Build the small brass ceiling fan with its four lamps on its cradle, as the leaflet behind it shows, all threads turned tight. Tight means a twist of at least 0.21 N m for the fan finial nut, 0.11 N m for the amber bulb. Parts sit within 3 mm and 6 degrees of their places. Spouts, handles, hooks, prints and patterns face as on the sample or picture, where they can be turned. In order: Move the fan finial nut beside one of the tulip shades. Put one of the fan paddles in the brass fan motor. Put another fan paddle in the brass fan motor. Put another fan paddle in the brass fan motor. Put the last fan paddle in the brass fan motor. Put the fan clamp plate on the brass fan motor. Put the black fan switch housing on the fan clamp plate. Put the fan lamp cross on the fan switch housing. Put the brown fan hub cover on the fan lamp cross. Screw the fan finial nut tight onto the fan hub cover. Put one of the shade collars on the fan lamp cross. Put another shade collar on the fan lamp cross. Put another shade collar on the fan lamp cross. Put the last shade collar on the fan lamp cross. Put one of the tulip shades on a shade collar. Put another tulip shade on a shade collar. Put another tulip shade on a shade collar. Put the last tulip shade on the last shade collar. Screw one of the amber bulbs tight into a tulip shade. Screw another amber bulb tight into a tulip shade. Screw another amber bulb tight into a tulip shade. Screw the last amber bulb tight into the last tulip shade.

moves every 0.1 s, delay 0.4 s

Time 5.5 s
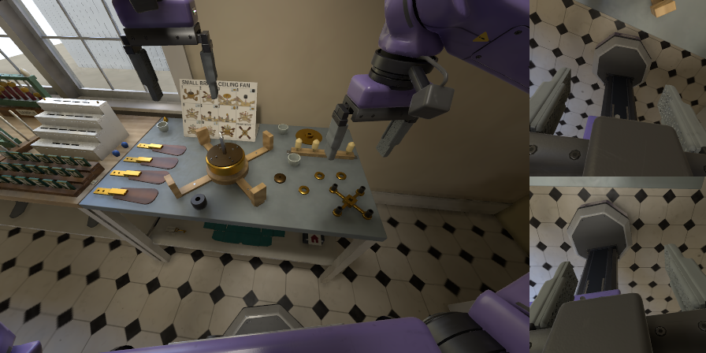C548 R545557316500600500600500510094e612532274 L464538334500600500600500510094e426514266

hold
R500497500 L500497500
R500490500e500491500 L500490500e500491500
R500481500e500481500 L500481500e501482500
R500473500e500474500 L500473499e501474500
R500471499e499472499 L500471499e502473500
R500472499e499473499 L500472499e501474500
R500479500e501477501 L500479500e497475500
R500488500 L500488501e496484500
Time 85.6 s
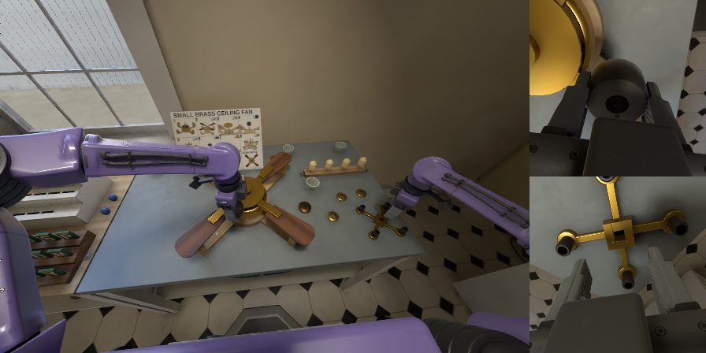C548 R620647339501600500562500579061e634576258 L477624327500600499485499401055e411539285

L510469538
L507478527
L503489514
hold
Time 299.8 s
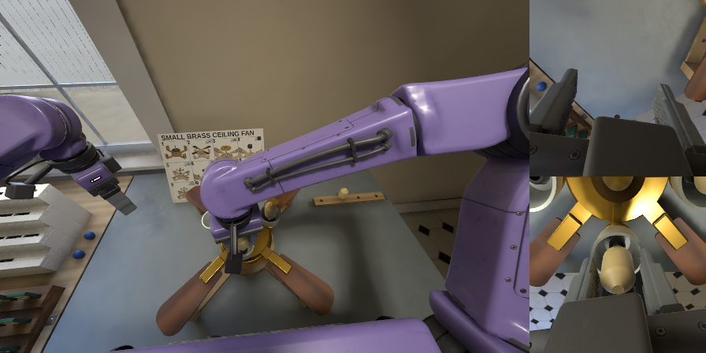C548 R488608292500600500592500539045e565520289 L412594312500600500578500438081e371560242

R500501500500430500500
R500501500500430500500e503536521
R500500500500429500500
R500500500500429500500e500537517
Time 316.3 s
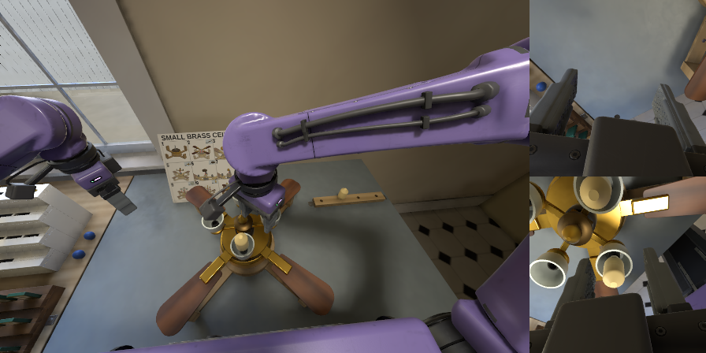C548 R500593301500600500585500447053e576512275 L411594312500600500578500438081e371560242

R551524538500448499500e539541511
R551531537500447499500e537545510
R551535537500447499500e534548508
R551537537501447499500e530547504
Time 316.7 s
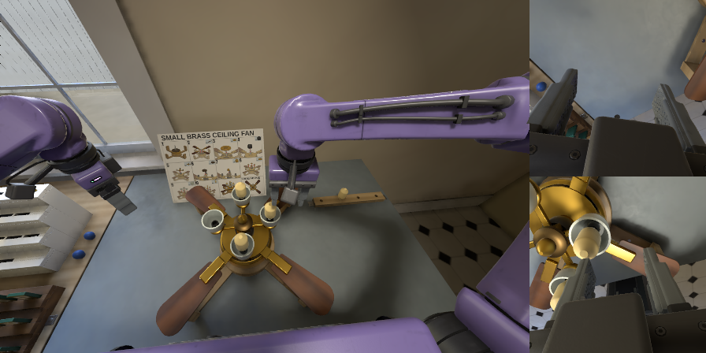C548 R517594314499600500600501508053e595525283 L411594312500600500578500438081e371560242

R551538537501447499500e526545501
R550538537501447499500e521540499
R550538537501447499500e517537498
R550537537501448500500e513533498
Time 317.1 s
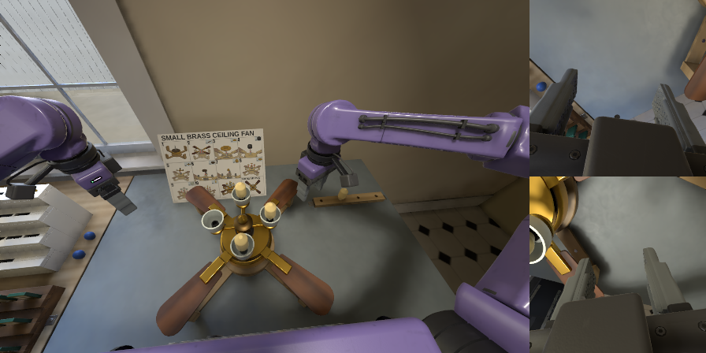C548 R535603328499600499575501566053e608540287 L411594312500600500578500438081e371560242

R550537537501448500500e510531499
R550537537501447500500e507527500
R549537537501448499500e503525503
R548535536501449499500
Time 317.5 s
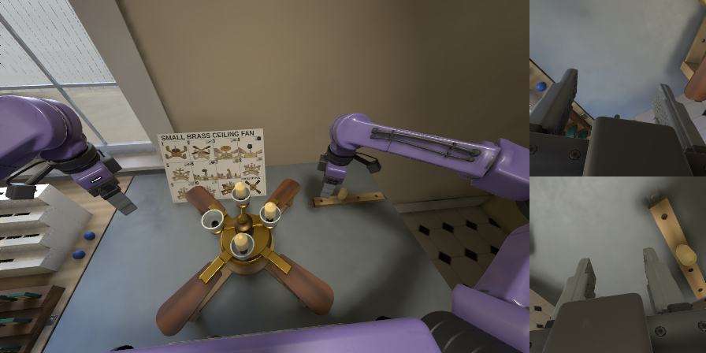C548 R553616341500600500520500598053e616555287 L411594312500600500578500438081e371560242

R541530531501456500500
R531523524501466500500
R519515515501479500500
R508507508501489500500
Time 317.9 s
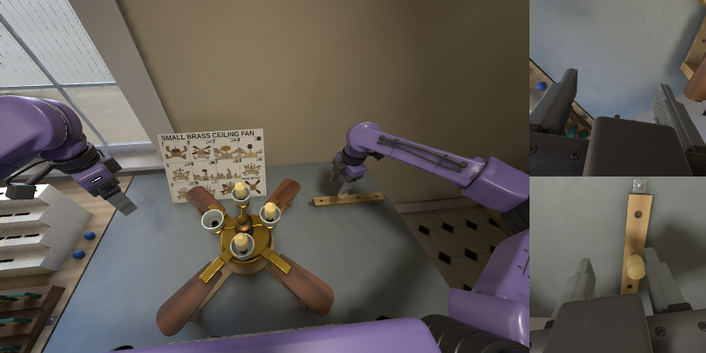C548 R570630354500600500458500591053e619565287 L411594312500600500578500438081e371560242

hold
hold
hold
hold
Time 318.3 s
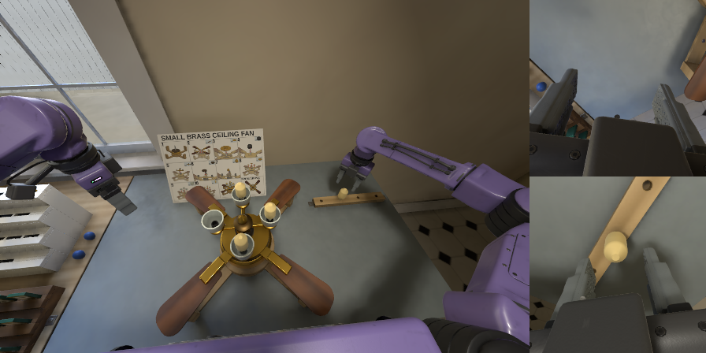C548 R583639363500600499423500564053e618570289 L411594312500600500578500438081e370560241

R501503500
R502507500500501500500
R503515499
R503522499
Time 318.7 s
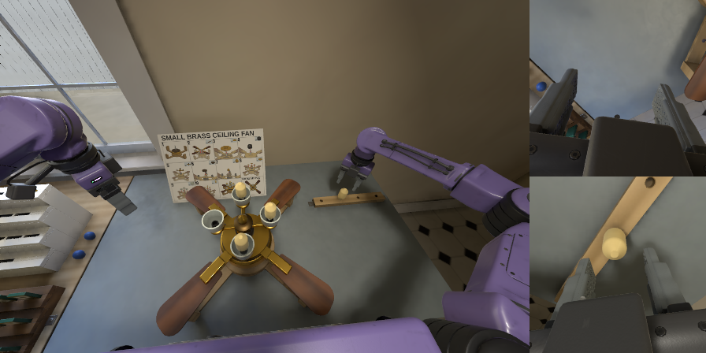C548 R583639364500600500421500561053e618571289 L411595312500600500578500438081e371560242

R502528499
R501529500
R500527500
R500522500e499509502
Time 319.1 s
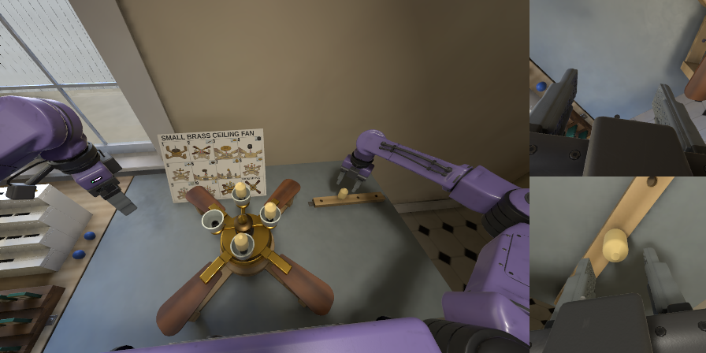C548 R584642364500600500421500562053e618571289 L411594312500600500578500438081e371560242

R500515500e499507502
R500509500e498507501
hold
R500501500500500500460
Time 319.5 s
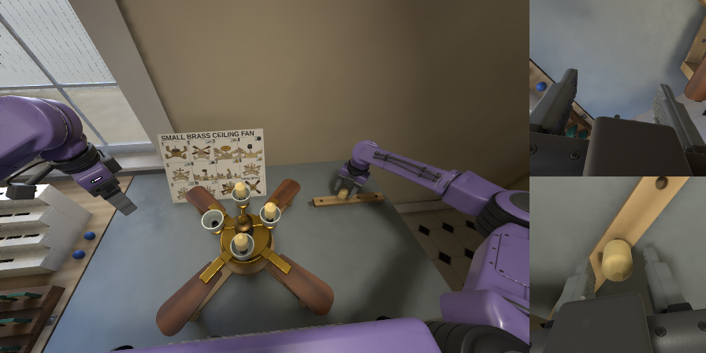C548 R584652364500600500421500562053e618574290 L411594312500600500578500438081e371560242

R500500500500500500460
R500500500500500500460
R500500500500500500490
R500499500500500500490
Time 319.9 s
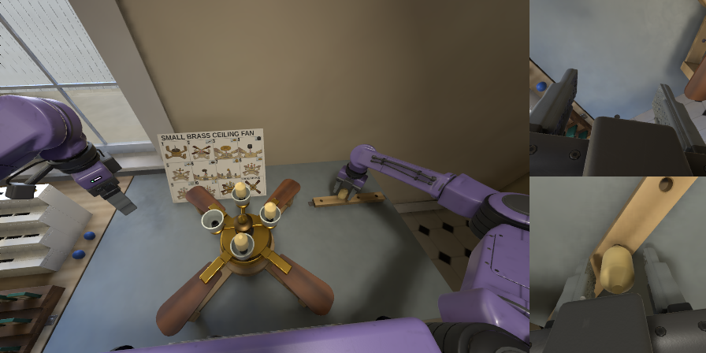C548 R584655364500600500421500562053e617576291 L411594312500600500578500438081e371560242

R500497500500500500490
R499492500
R499483499
R497474498500498500500
R488466495500491500500
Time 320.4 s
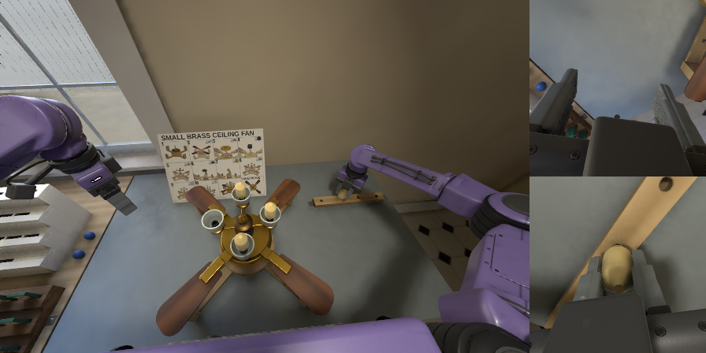C548 R584655364500600500421500562031e617576291 L411594312500600500578500438081e371560242

R477461490500483500500
R462460484500472500500
R451460478500464500500e499490500
R444462475499458500500
